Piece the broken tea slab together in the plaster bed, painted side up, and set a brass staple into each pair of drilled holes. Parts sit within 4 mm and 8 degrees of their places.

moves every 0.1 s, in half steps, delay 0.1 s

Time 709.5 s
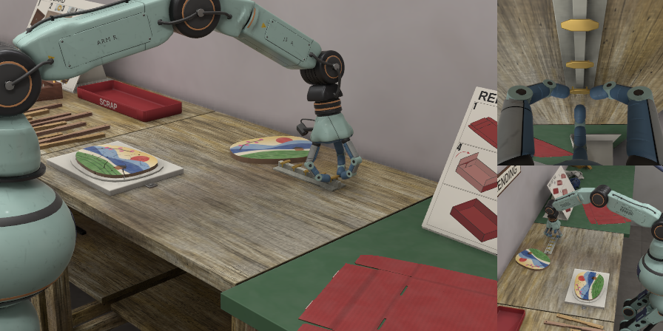C521 R552660653516597483597488523030t500474633i520513633m483510631e471562628

R473458509500490500500t500502499i498496498m499500500
R447454520500476500500
R415468531500460500500
R391490539499446502500
R379498544499440502500
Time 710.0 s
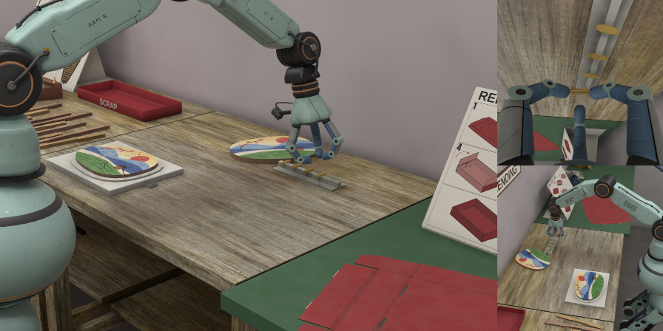C521 R537650658520597487589488544030t500474633i520513633m482510631e464545629

R379500544500438500500
R380500543501438503500
R378502542499438502500
R380502543499440502500t500503499i498496498m501500500
R380500543499440502500
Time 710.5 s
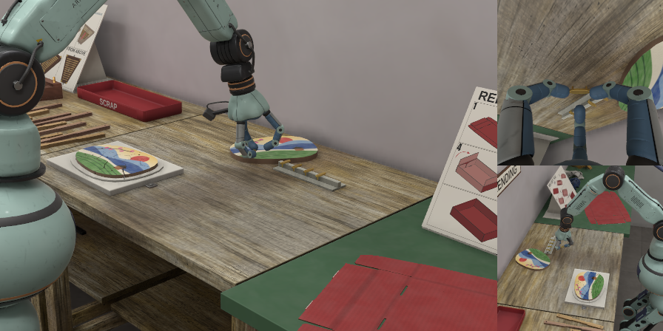C521 R508650670525597499554487583030t500474633i520513633m482510631e447526632

R382500543499440502500
R379500544501438503500
R380502543501438503500
R382502543500440500500
R382500543500440500500
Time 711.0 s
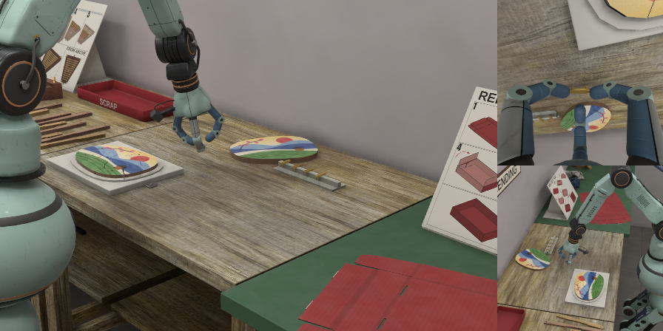C521 R471650683520597513493488599030t500474633i520512633m483510631e433518635

R379500544499438502500
R382502543499438502500
R382502543501440503500
R382502543501440503500
R384504543500440500500
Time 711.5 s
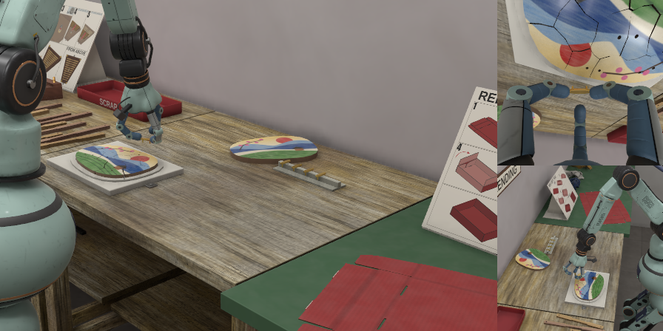C521 R439650696510597522439488579030t500474633i520512633m483510631e421515639

R398512538500450500500
R414522533499460502500
R442526522499476502500
R464522513
R484514505502498501500i498496499m499500501
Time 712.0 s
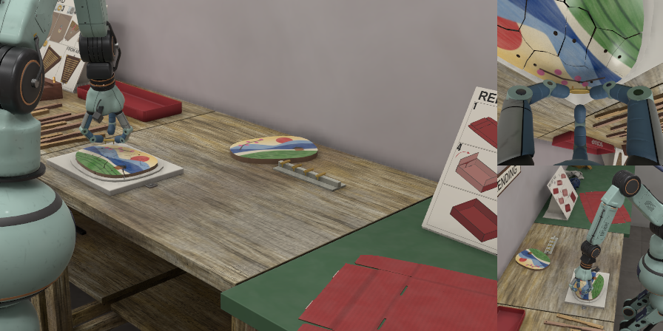C521 R417654704502597524415489552030t500474633i520512633m483510631e412518647

hold
hold
Ri498496498
hold
hold
R498500499
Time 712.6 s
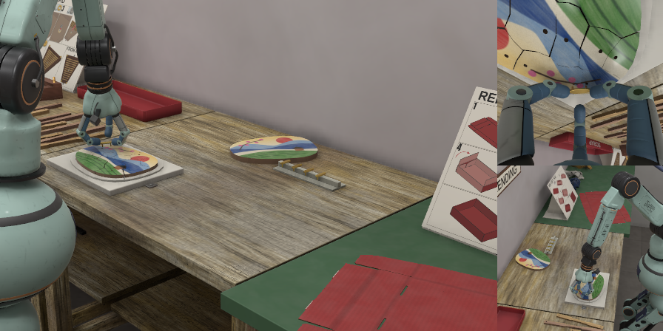C521 R415656705501597524415488551030t500475633i521512633m482510631e411519648

R498502499500498500500
R498504499
R499504497499498502500
R501506498498500504500
R503506499496502507500
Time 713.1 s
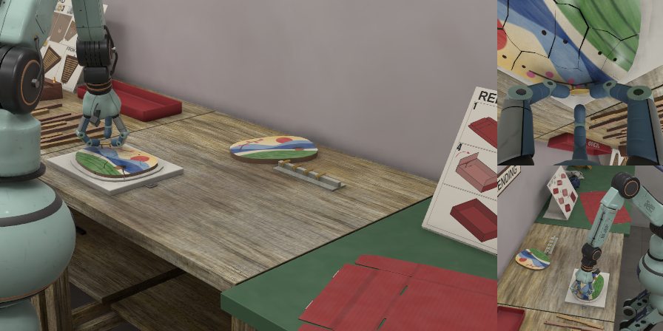C521 R415656704501597524414488550030t500475633i521512633m482510631e411519648

R503504499496504512500
R504506502495504513500
R503506504496504512500
R499506502499502506500
R498500499502498496500
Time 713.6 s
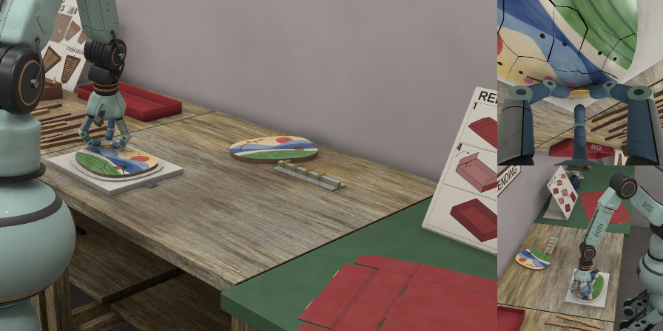C521 R415657704493597521417482553030t500475633i520512632m482510631e414521649

hold
hold
hold
hold
hold
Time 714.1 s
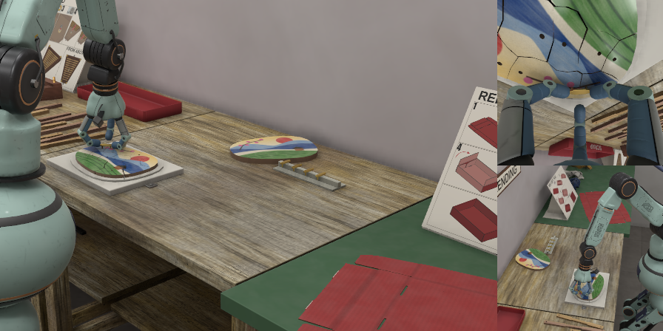C521 R415657704493597522417483553030t500475633i520512632m482510631e414521649

R499500502t500501500i498498499
Rt500501500i500499500
Rt500498500i502501500m498501500
Rt500496500i504502500m496502500
Rt500495500m496502500
Rt500497500m497502500
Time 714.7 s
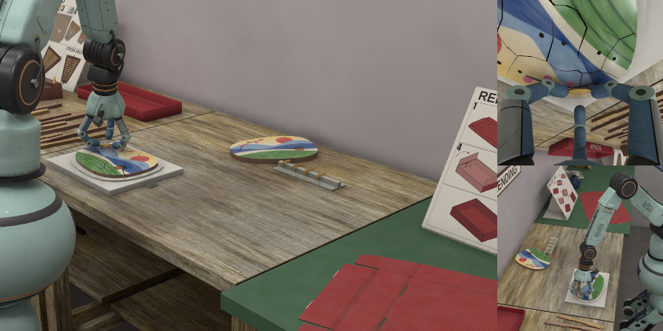C521 R415657704493597522417483553036t500472633i523514632m480511631e414521649

Rt500500499m496503501
Rt500501500
R500496500
R500484500
R500478500
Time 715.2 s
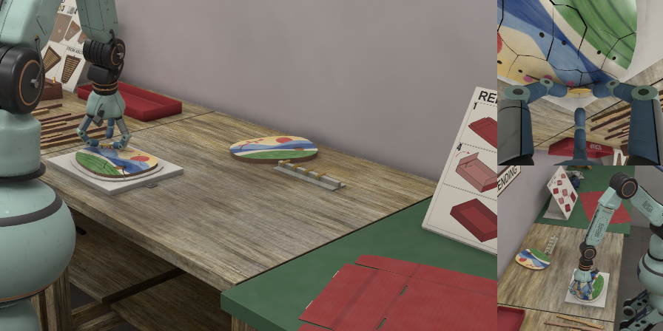C521 R415657704493597522417483553041t500471633i524515633m476514632e414520649

hold
hold
R500500500
hold
hold
R500500500501500498500t500505500i497498500m503498500
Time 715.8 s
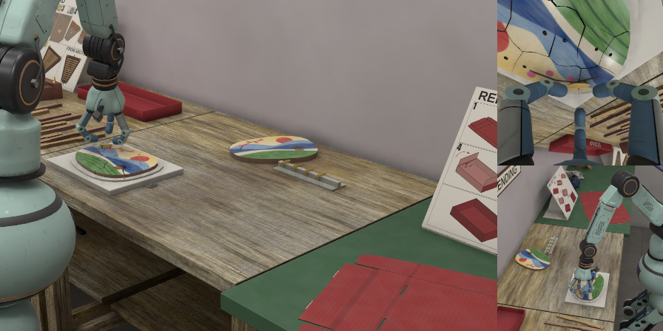C521 R415654704493597522417483553041t500471633i524515633m476514632e413518647

R500502500t500506500i496497500m504498500
R498502499501500498500t500506500i496497500m504498500
R499502497502500496500t500504500i496497500m504498500
Rt500503500i496497500m504498500
R500500500501500498500t500503500i496497500m504498500
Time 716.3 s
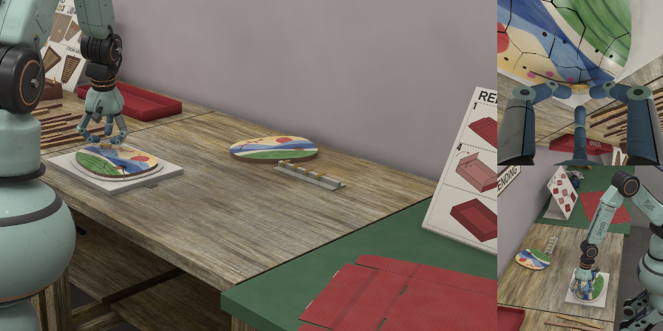C521 R415655704495597523416484552029t500478633i520511633m480511632e413518647

R500502500501500498500t500503500i496498500m504498500
R500502500502500496500t500504500i496498500m504498500
Rt500504500i496498500m504497500
R501500498499500497500t500504500i496498500m504497500
R501502498499500497500t500504500i496498500m504497500
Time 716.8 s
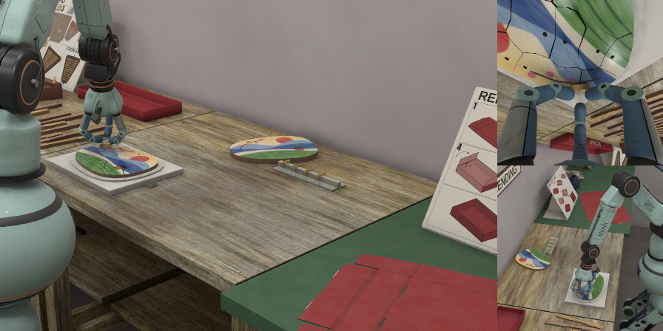C521 R415655704498597523416485552017t500483633i514508633m486508632e412518647

R498502499501500498500t500505500i496497500m504498500
R498502499502500496500t500505499i496497500m504498500
Rt500505500i495497500m504498500
R501502498501500498500t500505500i495498500m504498500
R501502498501500498500t500505500i495498500m504498500
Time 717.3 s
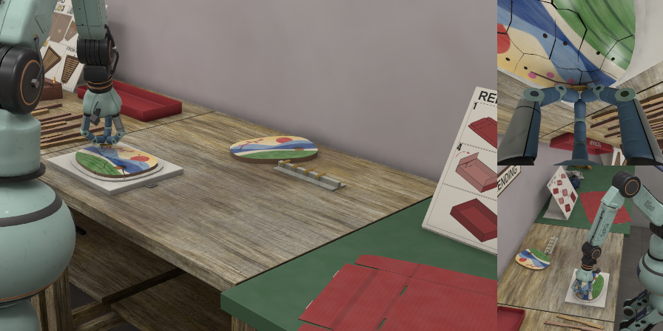C521 R415655704500597524416487552003t500490633i508504633m491505633e411518647

R500506500t500505500i496498500m504498500
R500512500t500502498i497498497m503498498
R500516500t500503498i495497497m504497497
R500524500t500505496i493495494m508496494
R502526501t500508495i490493493m510494492
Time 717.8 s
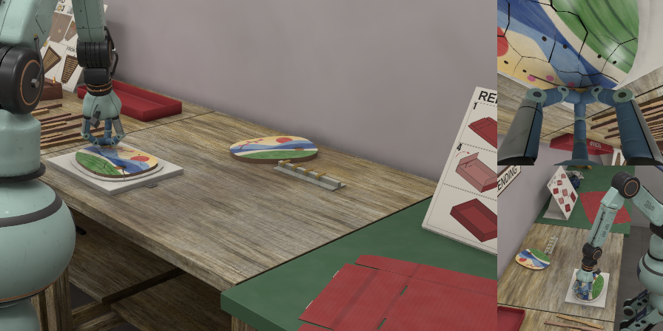C521 R415657703501597525416487552000t500493632i505504632m493504633e411519648

R502522501
hold
R500516500
R500512500
R502508501500502500500
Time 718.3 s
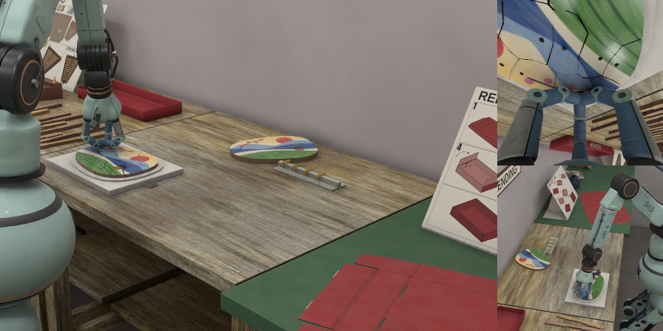C521 R415658703501597525415488552000t500494631i505504631m493503632e412520649

R502506501
R500502500
R500492500t500507496
R500484500m510495493
R500486500
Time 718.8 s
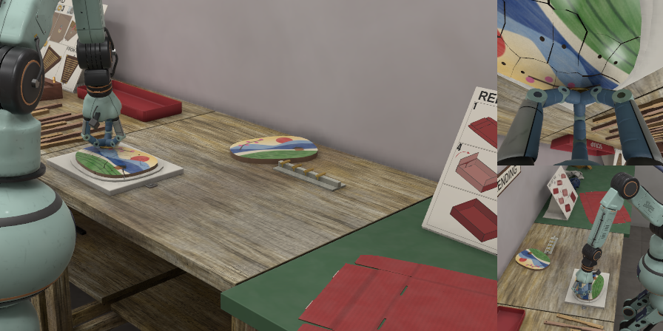C521 R415657704501597524416488553000t500494632i505504632m493503632e411520649

R500492500
hold
hold
hold
R507488499t500504497i493495495m508496494
R519478494500502500500t500493500i505502499m497503498
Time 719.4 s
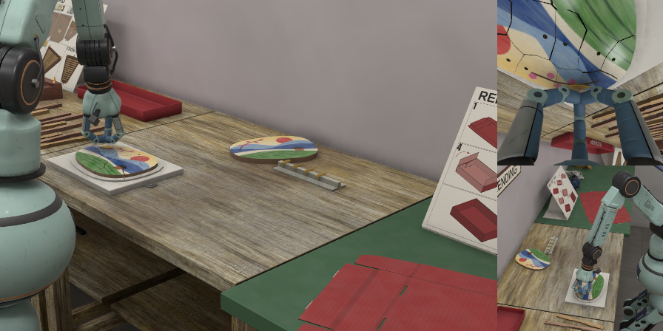C521 R415655704501597525416488553000t500494632i505504632m493503633e411518647

R547480483500514500500t500480501i517510501m484509500
R575488475500528500500t500479502i520512501m481512500
R599494467500544500500t500482502i517510501
R615498464498558499500t500492501
R623500461498568499500
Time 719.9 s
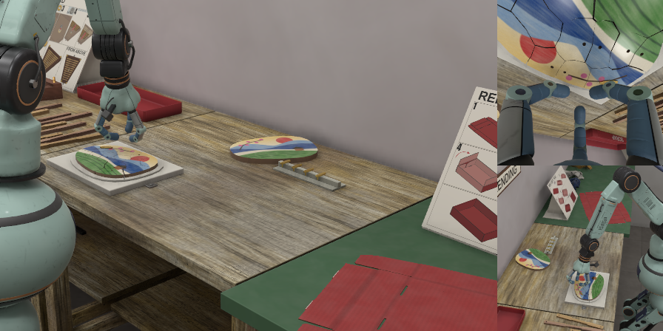C521 R430651698506597524428487568037t500473634i522514633m477513632e417515642

R623500461500568500500t500500499i501500500
R625498460500568500500t500501498
R625498460500568500500
R624500462499568497500
R622500463499568497500
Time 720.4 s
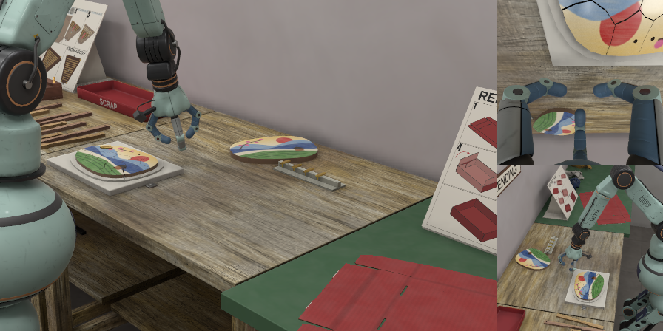C521 R461651688517597517477487597044t500470633i526515632m474515633e429517637

R624500462498568499500
R623500461498568499500
R624500462499568497500
R623500461501568498500
R622500463500566500500
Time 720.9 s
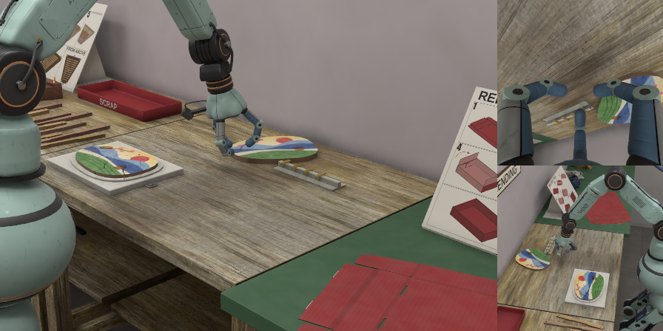C521 R498651676524597501546488588044t500470632i526515632m474515633e443525635

R623500461498566499500
R624500462499568497500
R620502462499564497500
R605514465500556500500
R582524474501542498500
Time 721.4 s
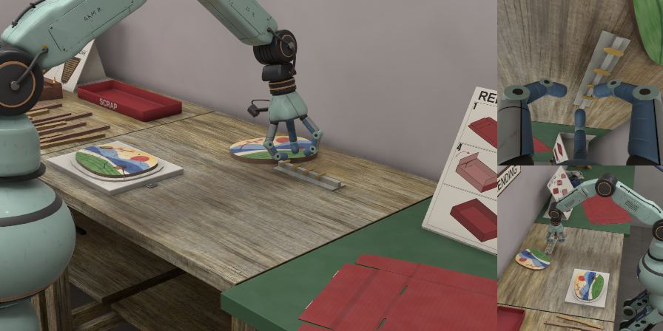C521 R532651664519597486590489543044t500470632i526515632m474515633e460542633

R557528484499526497500
R534524490499510497500
R513514496
hold
hold
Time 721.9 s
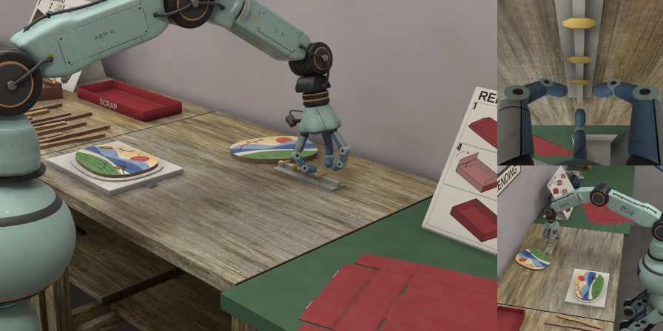C521 R545657660516597482597489522044t500470632i526515632m474515633e468558632

R499500502500500500500
hold
R500500500
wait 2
R500504500
R501510498
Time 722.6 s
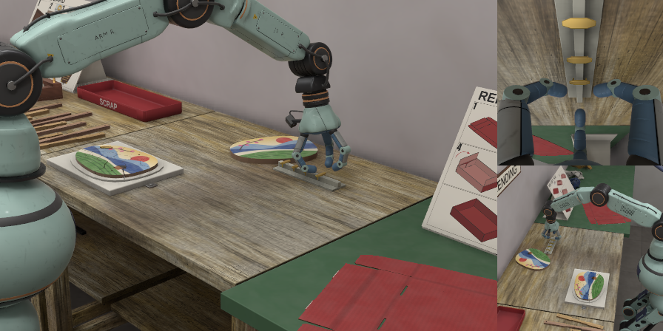C521 R545657660516597482597488523044t500470632i526515632m474515633e468558632

R501514498
R500516500
R500514500
R500512500
hold
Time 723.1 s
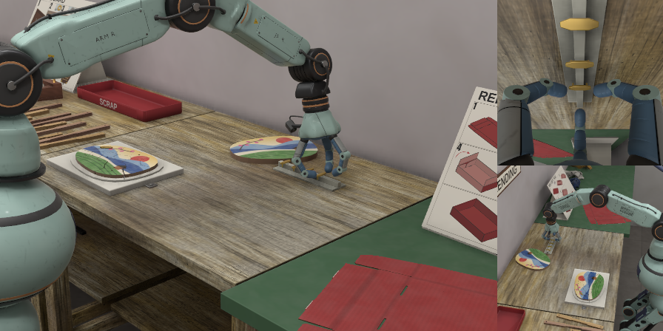C521 R545661660516597482597488523044t500470632i526515632m474515633e469560632

hold
hold
Rt500506500i496497500m504497500
hold
Ri496497500m504498500
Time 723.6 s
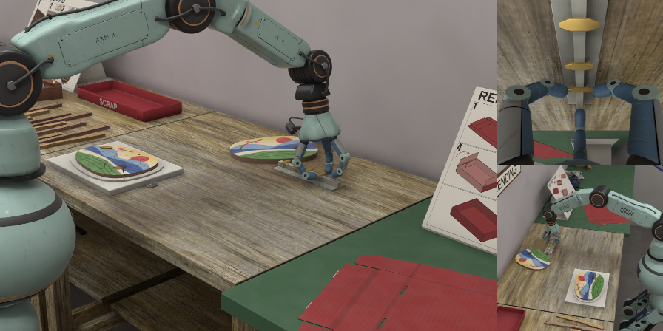C521 R545661660516597482597488523039t500473632i524514633m475514633e469561632

Rt500499500i499500500m501500500
Rt500500499i497498498m502499498
Rm503499498
Rt500503499i496497498m503498499
hold
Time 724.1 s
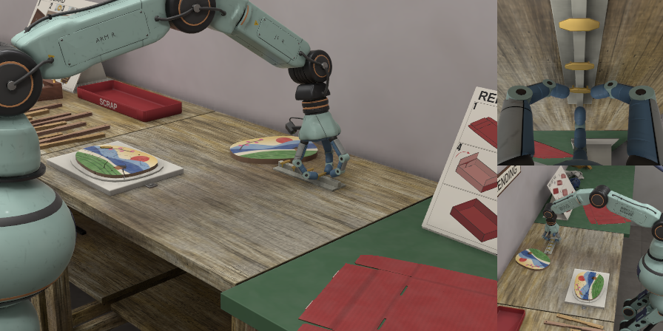C521 R545661660516597482597488523034t500474632i522513632m479512631e469561632

R500498500
R500490500t500503499i498497499m501499500
R500480500
R498470499i498496499
R480462504500504500500
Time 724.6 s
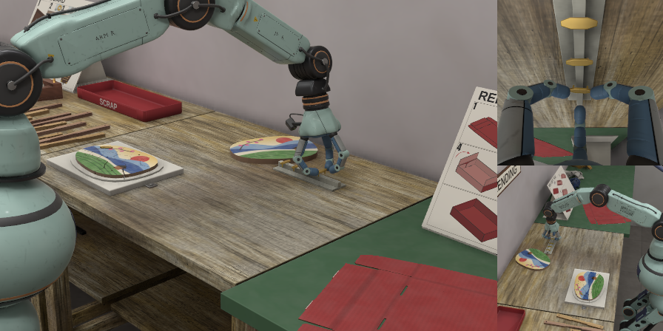C521 R545659660516597483597488523031t500475632i521513632m481511631e468559632

R450456511500510500500
R413464517500518500500
R385482523500526500500
R370496526499532502500
R368500527499534502500
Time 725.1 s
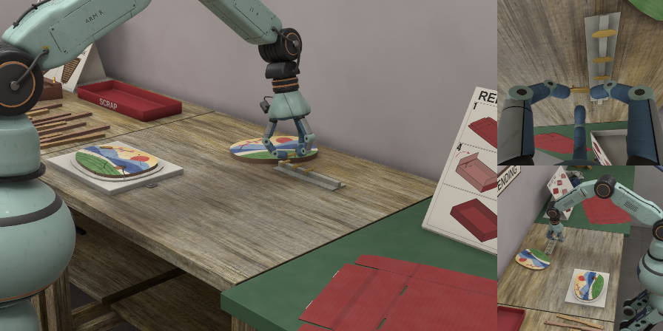C521 R524650664514597480599487507031t500475632i521513632m481510631e459542634

R366502526499534502500
R367500525499534502500
R368500526501532503500
R366500526501532503500
R366502526499534502500
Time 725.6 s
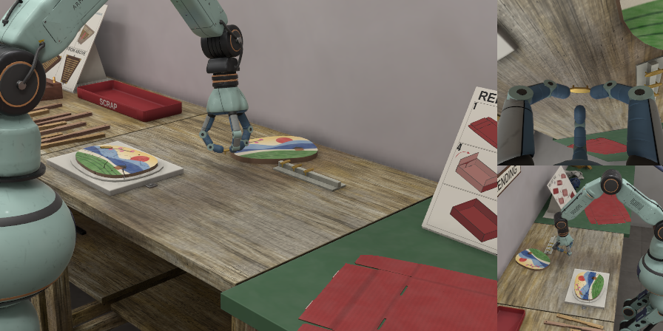C521 R487650671507597477596488476031t500475632i521513632m481510631e444529639

R366502526499534502500
R366500526501534503500
R366500526501534503500
R366500526499534502500
R366502526499534502500
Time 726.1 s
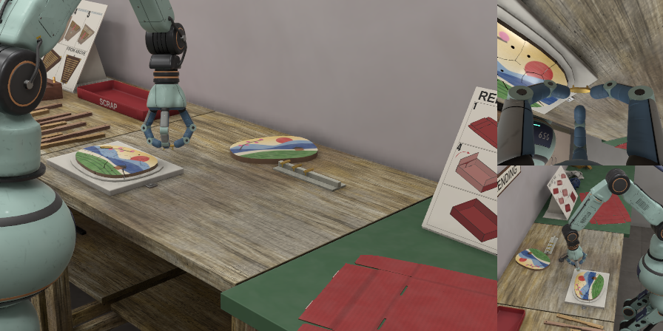C521 R451650678499597476584487448031t500475632i521513632m481510631e429522643

R365502528501534503500
R365500528501534503500
R374506524501530503500
R388516522501526503500
R415522518499520502500
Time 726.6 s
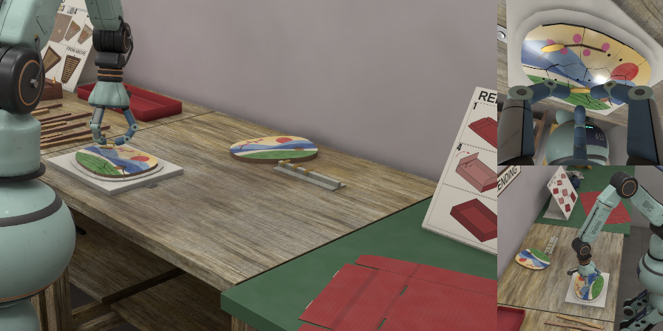C521 R415651684492597477565488425031t500475632i521513632m481510631e414520648

R445526512
R472520506
R490510502
hold
R500500500502502501500
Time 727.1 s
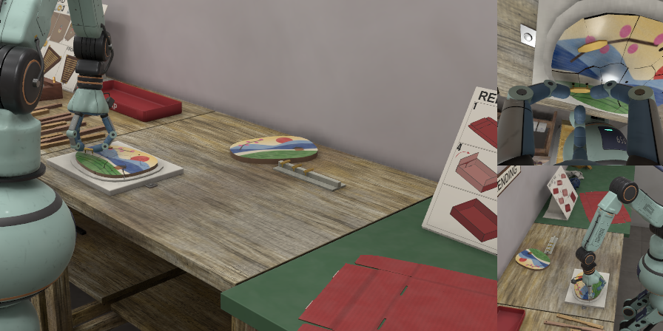C521 R405656687490597477560487421031t500475632i521513632m481510631e409523653

hold
Ri498496499
hold
hold
R500500500500498500500i498497499
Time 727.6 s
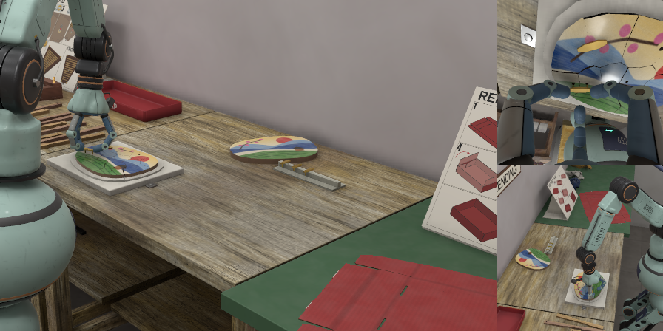C521 R405656687490597478559488420031t500475632i522512633m481510631e409523653

R500502500500496500500
R500504500
R499504502
R500506500502498501500
R501508498504494500500
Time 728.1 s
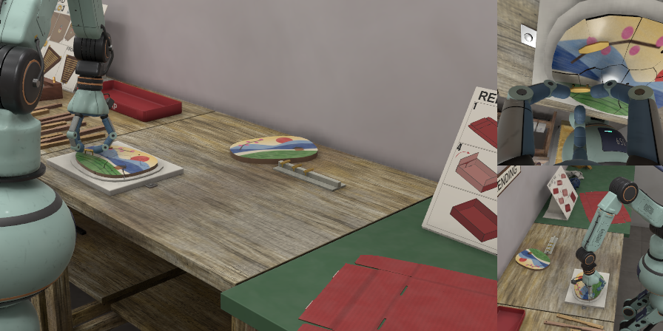C521 R405656687490597478561488422031t500475632i522513633m481510631e409523653

R501508498504494500500
hold
R500500500
R500500500498502499500
hold
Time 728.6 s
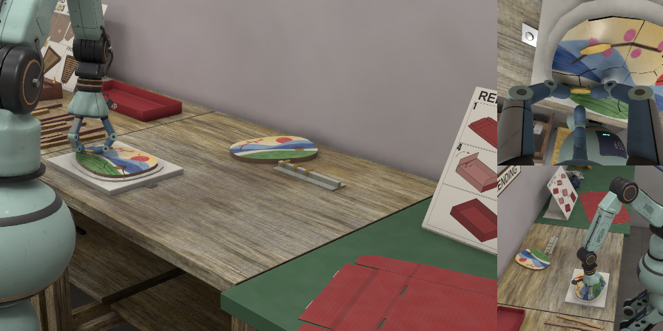C521 R405657687491598480563490423031t500476632i521513633m481510631e409523653

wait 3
Rt500502500
R500502500499500502500t500501500i499498499
Rt500499500i501500500
Rt500498500i502501500m498501500
Rt500496500i503502500m496502500
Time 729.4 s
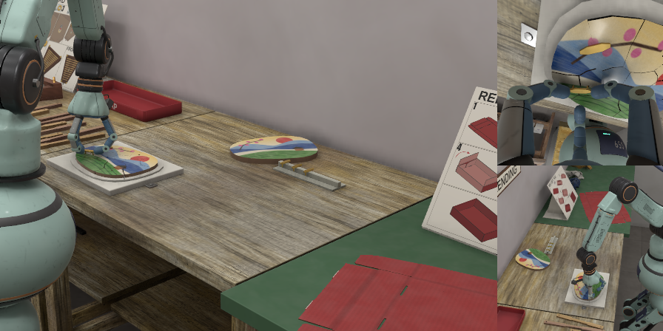C521 R405657687490597479563490423032t500475632i522514633m481510631e409523653

hold
Ri502501500
Ri501500500m498502501
Rm498502501
R500492500
R500480500m498501501
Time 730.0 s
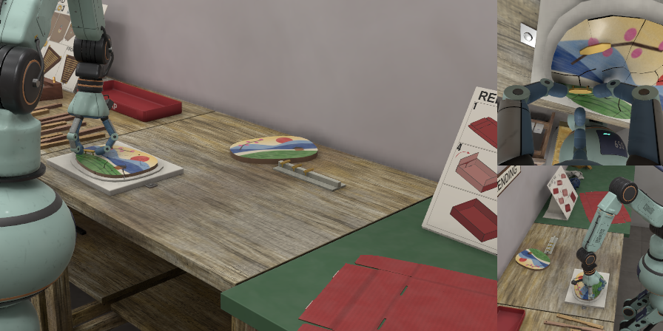C521 R405657687490597479563490423040t500471632i525515633m477513632e409523653

R500480500
R500490500
R500498500
hold
hold
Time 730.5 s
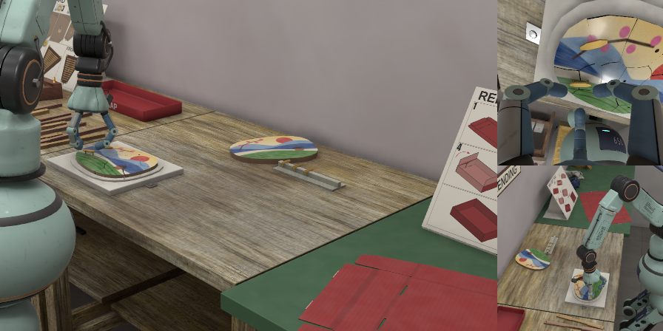C521 R405654687490597479563490423041t500471632i525515633m475514633e409521651

Rt500506500i496497500m504498500
hold
R501502503i496497500m504498500
R501502503498500499500t500503500i496497500m504497500
Ri496497500m504497500
R499502502t500502500i496498500m504497500
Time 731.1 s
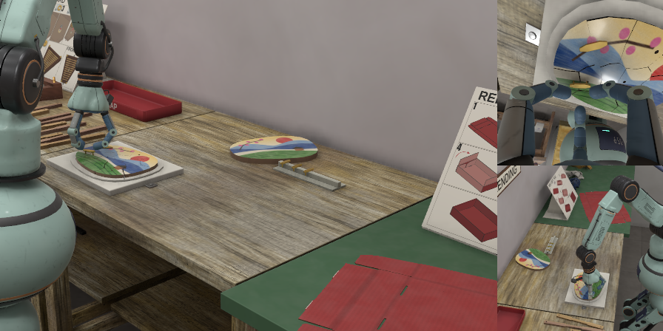C521 R405654687491597479563489423031t500477632i520512633m479512633e409522652

Rt500503500i495498500m505498500
R502502501t500503500i495498500m505498500
Rt500504500i496497500m505498500
R501500503t500504500i496497500m504497500
R501500503t500504500i496497500m504497500
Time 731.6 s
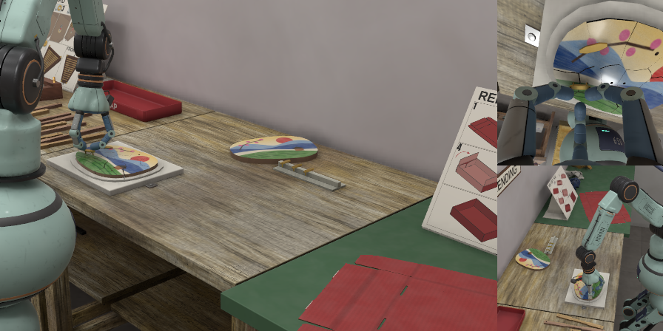C521 R405655687491597478563489423017t500482632i514508633m487508633e409522652

R502502501498500499500t500504500i495498500m504497500
Rt500504500i495498500m505497500
R499502502t500504500i495497500m505498500
Rt500504500i495497500m505498500
R501502503t500505500m504498499
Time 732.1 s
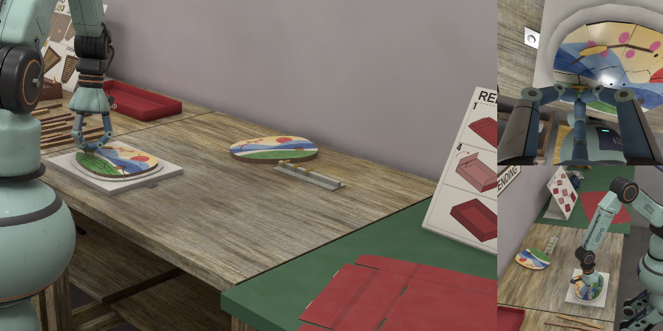C521 R405655688491597478563488423003t500488632i507504633m493504633e409523653

R502506501t500505500i497498499
R500512500t500505500m503498499
R500518500t500501499m502499498
R500522500t500502498i495497497m505497497
R500520500t500502498i495497497m505497496
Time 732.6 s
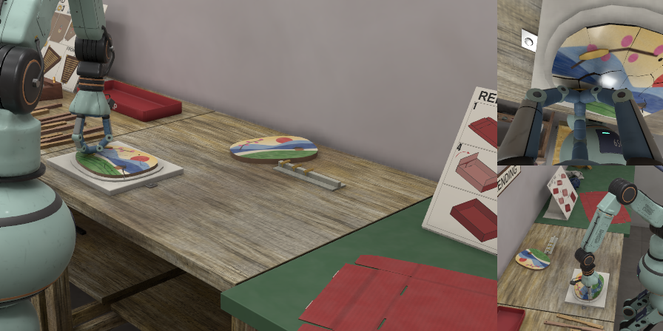C521 R406658688491597478563488423000t500492633i505504633m493504634e409524654

R498518499t500504498i493495496m509496495
R498518499t500507497i490493494m512494492
R498516499497500501500i490493494
R499514497497502501500t500506497
R497510496
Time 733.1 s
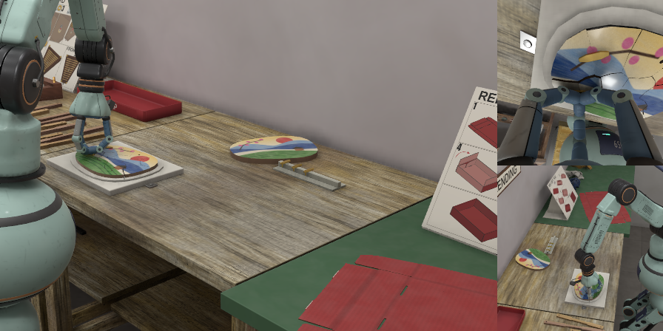C521 R406658688491597478563488423000t500493631i504504632m493503633e409525655

R497506496499502502500
R499502497499502502500
R499494497
R499484497
R500486500i490494492
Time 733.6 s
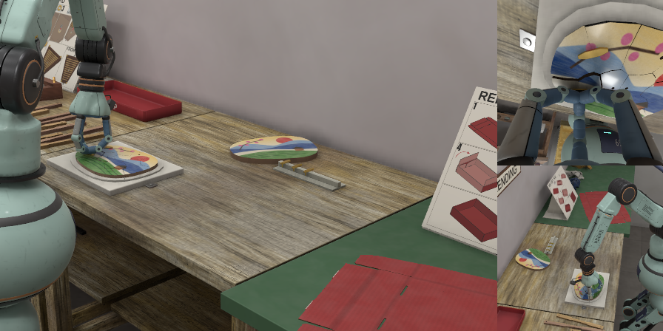C521 R405657688490597478561488422000t500492632i505503633m494502634e409524654

R500494500
R500498500m511495491
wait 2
Rt500503498i495497496m506498496
Rt500501499i497498497m504499497
hold
R500502500
R499508497500502500500
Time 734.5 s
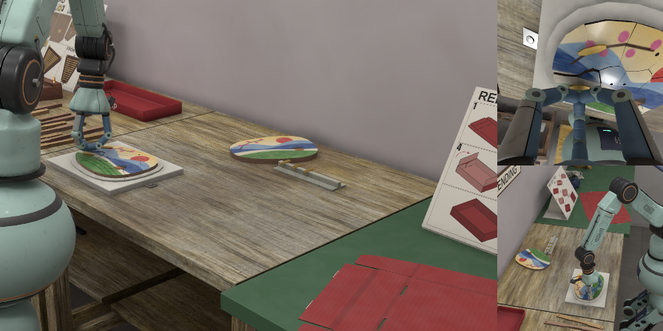C521 R405655688490597478561488422000t500492633i505503633m493503634e409523653

R496514496500504500500m504498497
R497516496
R498514499i497497498
R500510500
R500512500t500504498i494496496m507497495
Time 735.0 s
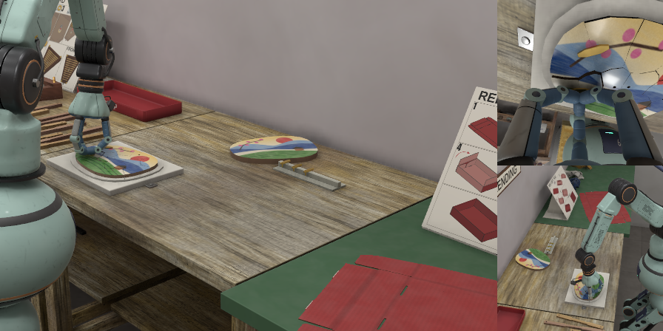C521 R405658687490597478560488421000t500492632i505503632m493503633e409524654

R500516500t500506496i491494493m511495491
R498518499m511495492
R499518497t500506497
hold
R500512500i491493494m512495493
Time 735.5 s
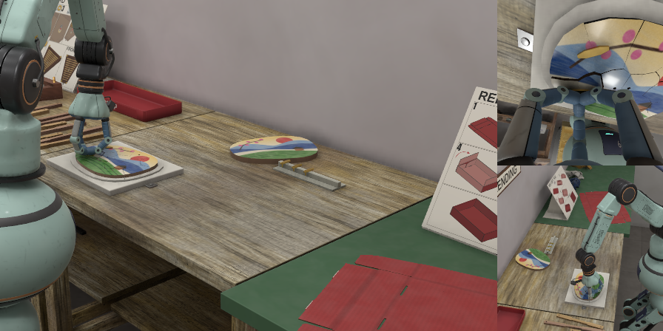C521 R405658687490597478560489421000t500493631i504504631m493502632e409525654

R500508500497498501500
R502506501
R502502501
R500492500500498500500
R500484500
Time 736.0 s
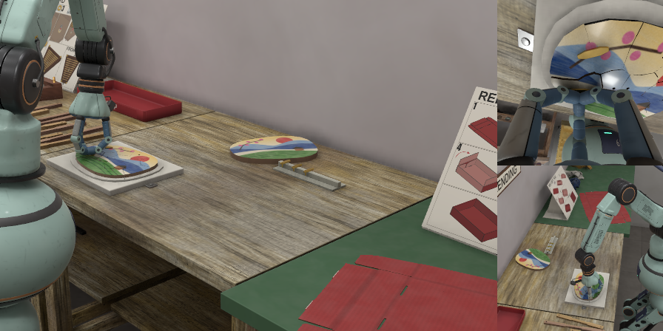C521 R405658687490597478561488421000t500492631i504503632m493502633e409525654

R500486500t500507496i490494493
R500494500
hold
hold
hold
R507488499t500504497i493496494m509497493
